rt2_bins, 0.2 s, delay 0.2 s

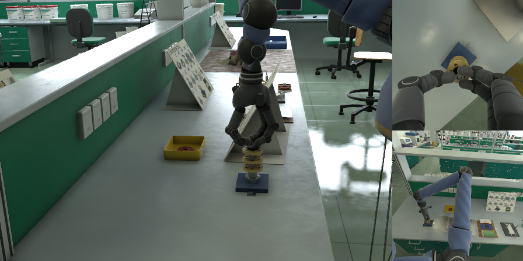R 590 -25 124, 0 1 -100, -94 -33 0, 4, tips 0 -15 157, 15 9 158, -15 13 161. Camera 897 1280 590, -11 -95 -30, -99 12 -3

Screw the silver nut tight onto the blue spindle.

0 127 128 127 129 128 54 255 128 128 128 128 128 128 128 128 128
